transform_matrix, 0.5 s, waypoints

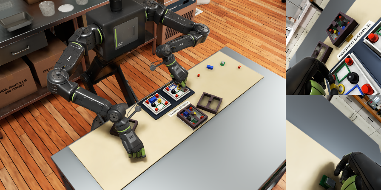R 594 -348 25, 0 0 -100, 100 -1 0, 15, tips 17 26 107, 17 68 108, 6 43 74, -10 40 66, -21 39 59. L 430 96 51, -1 25 -97, -100 -1 0, 2, tips 18 -34 106, 18 -58 108, 7 -44 65, -10 -42 57, -22 -41 52. Base. Camera 1146 -780 1122, -53 45 -72, 65 76 0
right matrix: 0.006 1.000 -0.002 0.594 1.000 -0.006 -0.001 -0.348 -0.001 -0.002 -1.000 0.025; gripper: 0.015; thumb: 0.017 0.026 0.107; index: 0.017 0.068 0.108; middle: 0.006 0.043 0.074; ring: -0.010 0.040 0.066; little: -0.021 0.039 0.059
left matrix: 0.008 -1.000 -0.005 0.430 -0.969 -0.009 0.247 0.096 -0.247 0.003 -0.969 0.051; gripper: 0.002; thumb: 0.018 -0.034 0.106; index: 0.018 -0.058 0.108; middle: 0.007 -0.044 0.065; ring: -0.010 -0.042 0.057; little: -0.022 -0.041 0.052
base: 0.000 0.000 0.000

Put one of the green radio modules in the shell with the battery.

right matrix: 0.006 1.000 -0.002 0.594 1.000 -0.006 -0.001 -0.345 -0.001 -0.002 -1.000 0.025; thumb: 0.019 0.025 0.107; middle: 0.006 0.044 0.074; little: -0.022 0.039 0.059
left matrix: 0.008 -1.000 -0.005 0.431 -0.969 -0.009 0.247 0.099 -0.247 0.003 -0.969 0.050; gripper: 0.001; thumb: 0.017 -0.036 0.105; index: 0.019 -0.053 0.106; ring: -0.010 -0.041 0.059; little: -0.021 -0.041 0.053
